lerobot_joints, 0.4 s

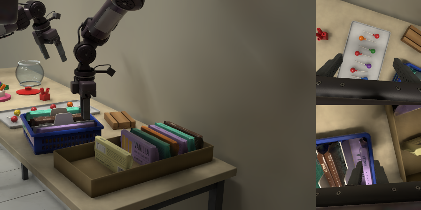R joints 73 58 -116 122 -58 -28 -7, 293 -219 120, 0 0 -100, -43 -90 0, 24. L joints -9 1 -9 125 -1 -93 10, 451 161 241, 37 -6 -93, -2 -100 6, 110. Torso joints 857. Base. Camera -587 -1284 564, 73 62 -28, 66 -75 4
{"right_j1.pos": 73.2, "right_j2.pos": 58.1, "right_j3.pos": -116.1, "right_j4.pos": 121.7, "right_j5.pos": -58.2, "right_j6.pos": -28.0, "right_j7.pos": -6.9, "right_grip.pos": 22, "left_j1.pos": -9.4, "left_j2.pos": 0.9, "left_j3.pos": -8.8, "left_j4.pos": 125.0, "left_j5.pos": -1.4, "left_j6.pos": -93.3, "left_j7.pos": 9.9, "left_grip.pos": 100, "t1.pos": 856.8, "forward.pos": 0.0, "left.pos": 0.0, "turn_left.pos": 0.0}

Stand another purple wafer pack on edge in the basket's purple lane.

{"right_j1.pos": 75.3, "right_j2.pos": 75.4, "right_j3.pos": -113.6, "right_j4.pos": 121.6, "right_j5.pos": -58.1, "right_j6.pos": -22.1, "right_j7.pos": 0.8, "right_grip.pos": 22, "left_j1.pos": -9.4, "left_j2.pos": 0.9, "left_j3.pos": -8.7, "left_j4.pos": 124.9, "left_j5.pos": -1.4, "left_j6.pos": -93.2, "left_j7.pos": 9.8, "left_grip.pos": 100, "t1.pos": 857.1, "forward.pos": -0.1, "left.pos": 0.1, "turn_left.pos": 0.0}
